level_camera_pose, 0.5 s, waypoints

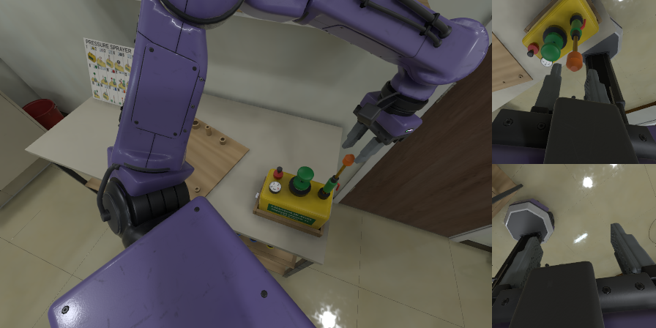R 652 282 -250, 0 100 0, 67 0 -74, 94. L 249 358 279, -13 99 -5, 36 0 -93, 34. Base. Head 48 56. Camera 746, 0 83 56, 100 0 0
R663570188500600500567500426094 L562590320487599495536500407034 B500500500 E500500

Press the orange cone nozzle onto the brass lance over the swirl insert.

R663571188 L557580328487599495536500407094
